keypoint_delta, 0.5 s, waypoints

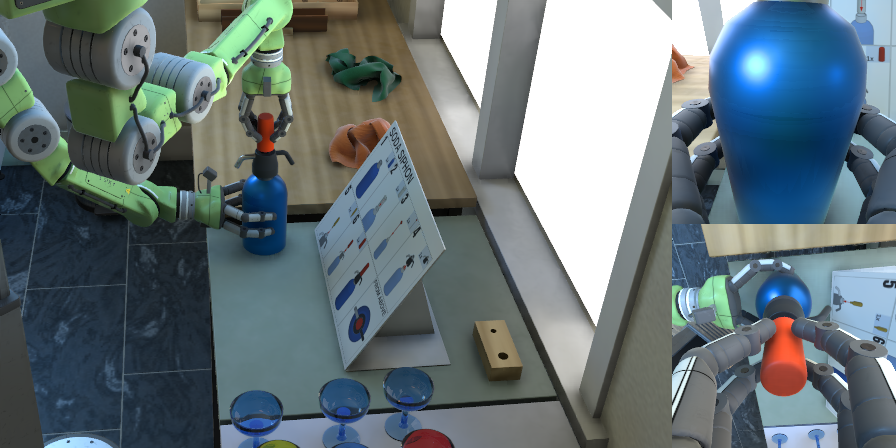R -85 982 1663, 0 100 0, 100 0 9, 11, tips 19 -13 147, 18 14 147, -18 14 147, -18 -15 147. L -80 1169 1664, 99 9 12, 12 -1 -99, 82, tips 18 50 147, 18 -48 146, -18 -49 146, -18 49 146. Base. Camera 1997, 3 58 81, 100 -5 0

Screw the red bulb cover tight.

R500500500511500500488500498t500517492i500478489m500477488r500523489 L501500501497500512502500482t500480499i500533495m501535495r501464494 B500500500
